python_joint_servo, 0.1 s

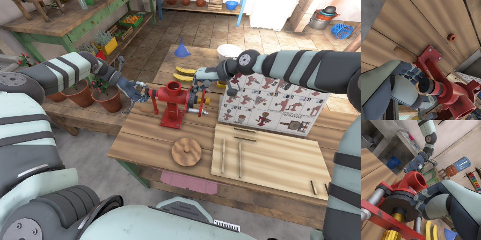R joints 132 2 18 80 -38 -28 -46, 544 48 221, 5 25 -97, 16 95 26, 0, tips 13 44 98, 22 40 104, 4 35 99, -8 34 51. L joints 114 50 44 67 33 -74 49, 538 266 171, 1 -100 0, 8 0 100, 45, tips 12 -11 104, 18 -68 105, 4 -68 106, -11 -68 102. Torso joints 685. Base. Camera 123 17 607, 56 13 -82, 23 -97 0
right.servo_j([2.303, 0.039, 0.319, 1.402, -0.671, -0.480, -0.799])
right.gripper.move(0.000)
right.move_thumb(0.013, 0.044, 0.098)
right.move_index(0.022, 0.040, 0.104)
right.move_middle(0.004, 0.035, 0.099)
right.move_ring(-0.008, 0.034, 0.051)
left.servo_j([1.989, 0.880, 0.762, 1.172, 0.583, -1.284, 0.851])
left.gripper.move(0.045)
left.move_thumb(0.012, -0.011, 0.104)
left.move_index(0.018, -0.068, 0.105)
left.move_middle(0.004, -0.068, 0.106)
left.move_ring(-0.011, -0.068, 0.102)
torso.move(0.685)
base.move(0.000, 0.000, 0.000)

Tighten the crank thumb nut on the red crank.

right.servo_j([2.291, 0.031, 0.316, 1.402, -0.665, -0.475, -0.804])
right.move_thumb(0.006, 0.039, 0.100)
right.move_index(0.026, 0.045, 0.105)
right.move_middle(0.003, 0.041, 0.103)
right.move_ring(-0.008, 0.034, 0.052)
left.servo_j([1.990, 0.875, 0.757, 1.159, 0.582, -1.296, 0.850])
left.gripper.move(0.039)
left.move_thumb(0.012, -0.014, 0.104)
left.move_index(0.018, -0.065, 0.105)
left.move_middle(0.004, -0.064, 0.106)
left.move_ring(-0.011, -0.065, 0.102)
